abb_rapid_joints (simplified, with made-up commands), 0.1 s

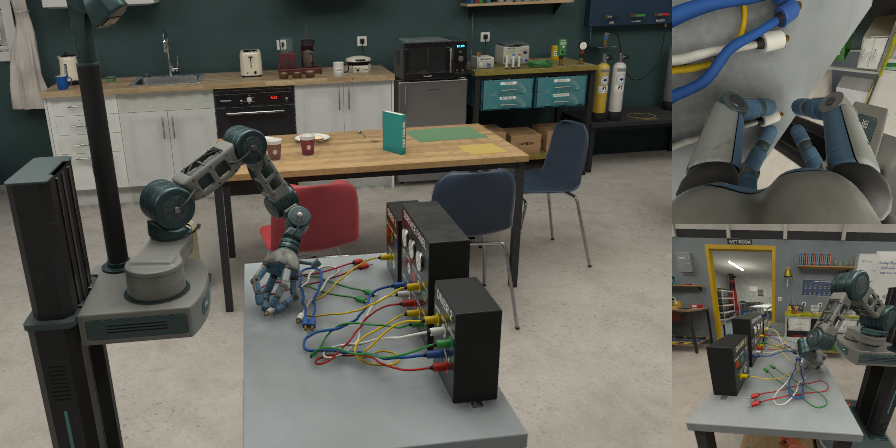R joints -82 52 56 104 46 56 163, 327 123 32, -36 -67 -64, -84 -7 54, 36, tips 0 -28 157, 27 0 157, 0 27 157, -27 0 157. Torso joints 589. Base. Camera 348 -1524 862, 9 93 -35, 99 -11 -3
MoveAbsJ [-81.9,51.8,56.1,104.2,46.1,56.2,162.5], v10, fine, tool0;
g_MoveTo 35.9;
Set_thumb [0.0,-27.7,157.0];
Set_index [27.2,0.0,157.5];
Set_middle [0.0,27.2,157.4];
Set_ring [-27.5,0.0,157.4];
Set_torso [588.5];
Set_base [0.0,0.0,0.0];

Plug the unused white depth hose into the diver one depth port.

MoveAbsJ [-80.9,51.8,57.1,102.4,45.9,58.1,163.6], v80, fine, tool0;
g_MoveTo 36.6;
Set_thumb [0.0,-28.0,157.0];
Set_index [27.1,0.0,157.4];
Set_middle [0.0,27.0,157.3];
Set_ring [-27.5,0.0,157.3];
